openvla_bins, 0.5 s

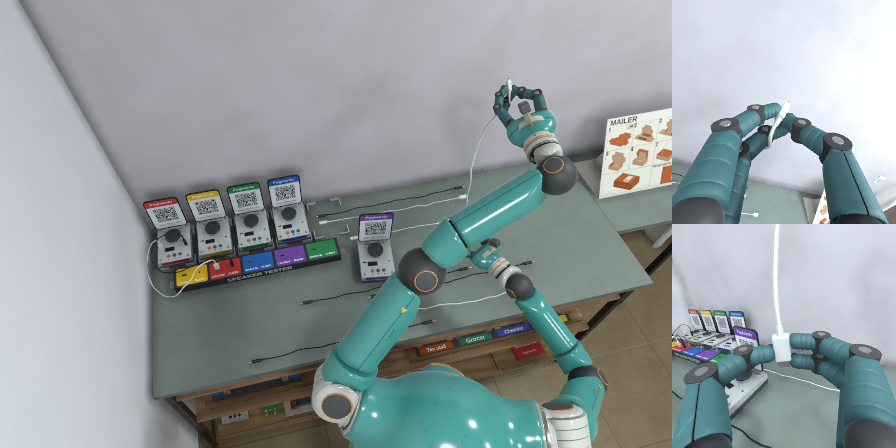R 360 17 1396, -60 -66 45, 80 -49 35, 12, tips 0 -16 128, 12 12 130, -12 13 130. L 370 -276 990, -12 -80 58, 88 -36 -32, 0, tips 0 5 144, 12 -11 147, -12 -1 145. Base. Camera 1388, -1 -59 -80

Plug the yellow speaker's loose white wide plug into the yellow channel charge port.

128 127 127 128 128 128 0 128 128 128 128 128 128 128 128 128 128 128 128 128 128 128 1 128 128 128 128 128 128 128 128 128 128 129 128
